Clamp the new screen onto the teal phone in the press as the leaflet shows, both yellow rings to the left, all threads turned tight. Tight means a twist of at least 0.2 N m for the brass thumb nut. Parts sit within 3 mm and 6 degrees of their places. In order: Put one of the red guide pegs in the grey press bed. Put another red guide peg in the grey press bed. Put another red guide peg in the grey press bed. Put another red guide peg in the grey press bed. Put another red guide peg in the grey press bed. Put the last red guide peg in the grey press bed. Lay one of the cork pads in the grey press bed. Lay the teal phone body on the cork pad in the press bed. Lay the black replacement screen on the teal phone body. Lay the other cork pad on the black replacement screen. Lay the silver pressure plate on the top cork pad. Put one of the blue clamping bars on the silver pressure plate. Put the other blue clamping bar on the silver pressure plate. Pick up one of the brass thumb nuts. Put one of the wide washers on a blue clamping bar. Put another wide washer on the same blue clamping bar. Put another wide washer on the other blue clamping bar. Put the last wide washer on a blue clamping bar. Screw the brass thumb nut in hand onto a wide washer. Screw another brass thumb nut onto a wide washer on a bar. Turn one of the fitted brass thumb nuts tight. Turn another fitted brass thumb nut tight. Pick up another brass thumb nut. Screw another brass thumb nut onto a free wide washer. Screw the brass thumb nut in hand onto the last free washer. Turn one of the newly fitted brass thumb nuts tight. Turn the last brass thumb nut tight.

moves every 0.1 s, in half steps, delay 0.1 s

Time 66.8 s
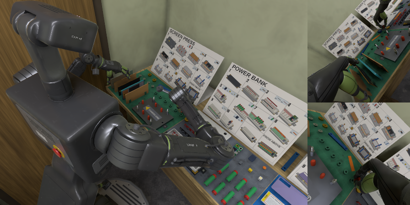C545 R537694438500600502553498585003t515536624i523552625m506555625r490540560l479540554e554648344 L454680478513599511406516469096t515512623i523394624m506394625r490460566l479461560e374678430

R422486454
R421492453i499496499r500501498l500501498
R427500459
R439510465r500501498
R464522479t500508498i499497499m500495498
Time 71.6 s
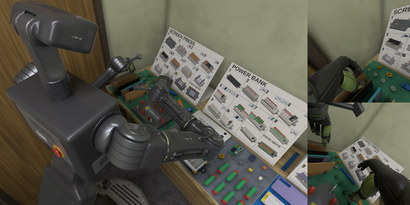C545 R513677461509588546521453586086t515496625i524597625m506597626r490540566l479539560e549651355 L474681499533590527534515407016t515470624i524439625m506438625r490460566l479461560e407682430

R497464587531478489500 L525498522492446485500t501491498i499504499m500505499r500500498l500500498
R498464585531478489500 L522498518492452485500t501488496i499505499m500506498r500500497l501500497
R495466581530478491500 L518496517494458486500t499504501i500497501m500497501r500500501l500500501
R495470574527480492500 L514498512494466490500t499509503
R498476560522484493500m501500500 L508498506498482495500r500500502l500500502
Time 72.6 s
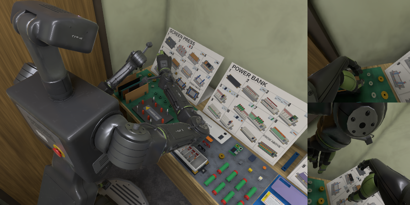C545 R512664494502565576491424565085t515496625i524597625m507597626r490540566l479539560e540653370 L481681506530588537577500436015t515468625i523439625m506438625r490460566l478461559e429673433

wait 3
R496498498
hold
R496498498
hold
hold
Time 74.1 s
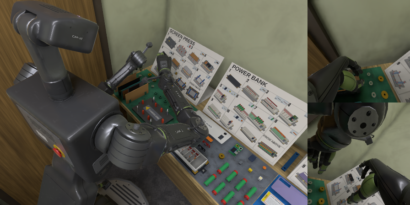C545 R512664494502564576492424564072t515490624i518604624m505552598r490540566l479539560e539654369 L481681506530588537577500436015t515468625i523439625m506438625r490460566l478461559e429673433

Ri499501500
Rm500499495
Rm500500498
hold
hold
B496501498
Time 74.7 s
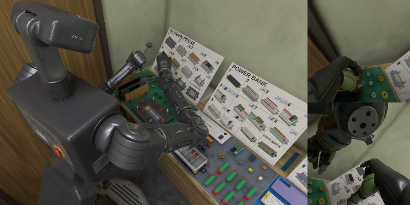C545 R512664494502564576492424564072t515488623i515606624m506544574r490540566l479539560e539654369 L481681506530588537577500436015t515468625i523439625m506438625r490460566l478461559e429673433

B486503491
B472507481
B459511472
B450513466
B445514463
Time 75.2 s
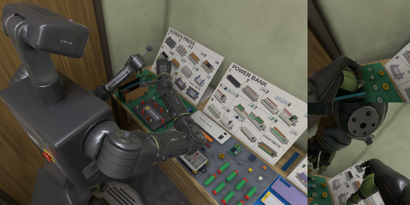C545 R511664484505565576495424565072t515488623i515606624m506544574r490540566l479539560e531654357 L481681497532588535573500432015t515468625i523439625m506438625r490460566l478461559e424674426

B444515462
B448514464
B456512469
B467509477
B481505487
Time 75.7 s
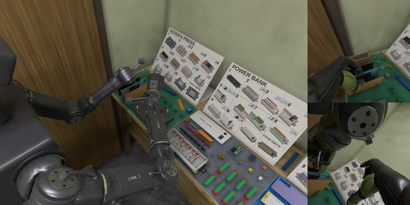C545 R503663454516564575504424565072t515488623i515606624m506544574r490540566l479539560e507654327 L475680471536588531564501423015t515468625i523439625m506438625r490460566l478461559e411673409

hold
hold
hold
hold
hold
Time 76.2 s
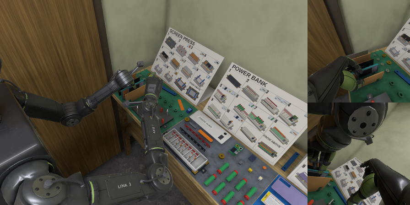C545 R503665450517565574506424565072t515488623i515606624m506544574r490540566l479539560e503653322 L475681468537588529562500421015t515468625i523439625m506438625r490460566l478461559e408673407

hold
hold
hold
hold
hold
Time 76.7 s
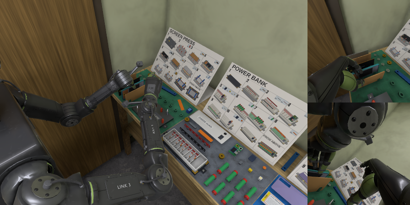C545 R502664449518564574505424565072t515488623i515606624m506544574r490540566l479539560e503654322 L474681468537588530562500421015t515468625i523439625m506438625r490460566l478461559e408673407

Rt500509501i500496501 L496518498
R497496496500498500500 L496540498
R498498499t500507501i500494501 L496544498500498500500
R499498502500502500500t500505501i500492502 L499536497
Rt500510502i500486502m500500497r500500497l500501498 L500530500
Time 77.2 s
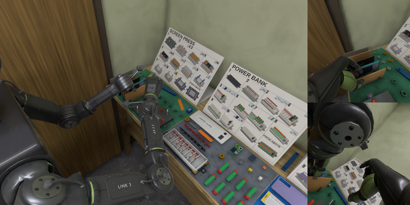C545 R502664449517565574505424565061t515496624i516601625m506544574r490540566l479539560e503653322 L474688468537588530562500422015t515468625i523439625m506438625r490460566l478461559e406675405

Rt500499500i500499500m499500500r500501500l501500500 L498526499
Rt500497499m500500501r500500501 L496514498
R497498496l500500501
L498500499
hold
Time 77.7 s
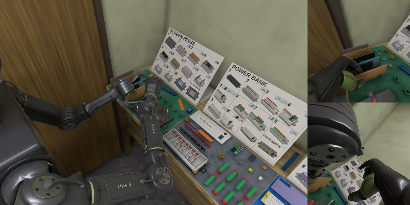C545 R502664450518565574506424565057t515498624i515597626m506544574r490540566l479539560e502654322 L474693468537588530562500422015t515468625i523439625m506439625r490460566l478461559e405677404

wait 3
Lm501499501
hold
hold
R498498499 Lm500498501
hold
L497498501
Lm500499500
hold
Lm499498500
hold
Lt500494500i500504500m500504500
L496498500
L496498500497500501500t500494500i500504500m500505500
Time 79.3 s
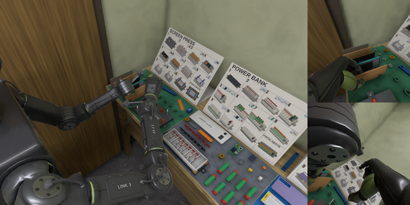C545 R502664450518565574506424565058t515497624i515597626m506544574r490540566l478539560e502654322 L474694468537588530563501422011t515466625i523441625m506441625r490460566l478461559e405677404

L497498501498500499500t500494500i500504500m500505500
L498496499t500494500i500504500m500505500
L496496498501502498500t500496500i500505500m500503500
Lt500496499i500501500m500502499
Lt500491497i499502499m499504498
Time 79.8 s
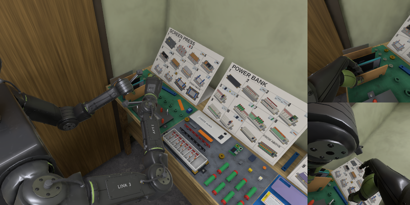C545 R502664450518565574506424565058t515497624i515597626m506544574r490540566l478539560e502654322 L473693468537588529562500422001t515461626i524445626m507445626r490460566l478461559e404677404

L499494497t501485494i499505497m499506496r500500497l501500498
L499478497t501483493i498507497m499508496
L501454498r500500497l501499497
L500434500r500500497
L501426498498502499500l501500498e520476522
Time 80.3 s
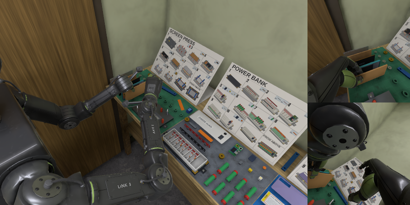C545 R502664450518565574506424565058t515497624i515597626m506544574r490540566l478539560e502654322 L473687468537588529562500421000t515459624i523445625m506445626r490460563l479460557e405676405

L511432501488514496500t502485495r500500497l500500498e521472529
L523446503477526492500
L528466503473532490500r500499497l500500498
L530482503473534488500
L532490503473534488500t501485494r500499498l500499498e503472538
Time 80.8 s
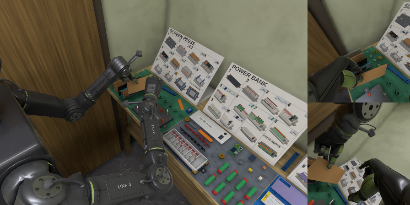C545 R502664450518565574506424565058t515497624i515597626m506544574r490540566l478539560e502654322 L479673468546588506545483412000t515459625i523445625m506446626r490460559l479460554e411669411

L534488504472534489500e494464554
L531490505472536489500e492458557
L531492505470536489500i499508497r499499499l500499499e492456553
L532492503471534487500e496452550
L533492502472534489500e501444546
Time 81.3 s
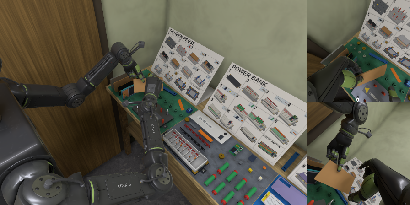C545 R502664450518565574506424565058t515497624i515597626m506544574r490540566l478539560e502654322 L489671468550580466511455411000t515459625i523445625m506446626r490459557l478459552e410660423

L532492503473532490500r500498499e512438538
L529492504476530490500e523440526
L524496501480524491500
L517496498485516494500
L508496498493508496500
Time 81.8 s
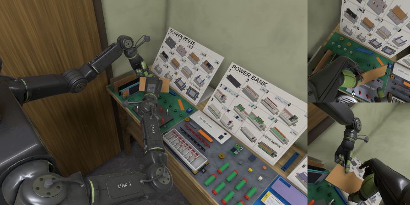C545 R502664450518565574506424565058t515497624i515597626m506544574r490540566l478539560e502654322 L497669468543564437484436425000t515459625i524445625m506446626r490457556l478458551e414645432

hold
L497498496
hold
hold
hold
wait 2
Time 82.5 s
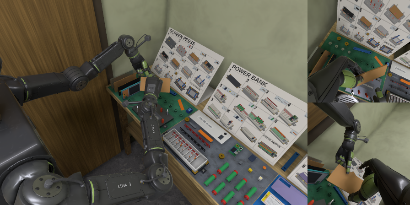C545 R502664450518565574506424565058t515497624i515597626m506544574r490540566l478539560e502654322 L498669468542563435482435426000t515459625i524445625m506446626r490457556l478458551e415642432

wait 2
R502510517497498501500
R506524535495498502500
R506528540495500502500
R506526535495500502500
R507522526
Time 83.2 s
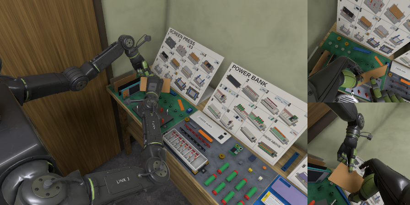C545 R503669456516567572506426567058t515497624i515597626m506544574r490540566l478539560e500653328 L498669468542563435482435426000t515459625i524445625m506446626r490457556l478458551e415642432

R504516518
R501510507
hold
hold
hold
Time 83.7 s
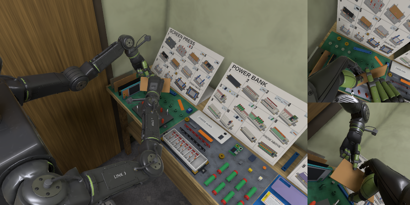C545 R504673461516568571506427568058t515497624i515597626m506544574r490540566l478539560e496653333 L498669468542563435482435426000t515459625i524445625m506446626r490457556l478458551e415642432

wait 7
R502494496
hold
Lt501486495i498508497
hold
hold
